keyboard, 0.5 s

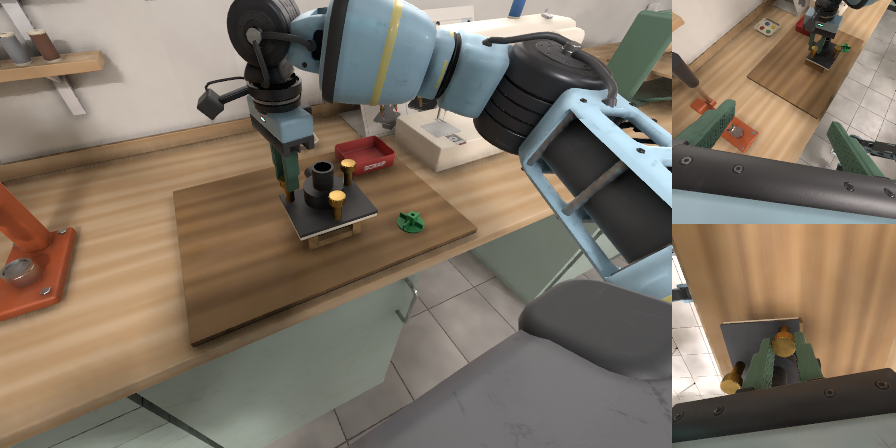R -80 280 392, -1 100 0, -56 0 83, 25. L -386 31 126, 39 67 63, 76 16 -63, 110. Base. Head -29 45. Camera 1306, 0 70 71, 100 0 0

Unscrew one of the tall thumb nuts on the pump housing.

R> q60 x4
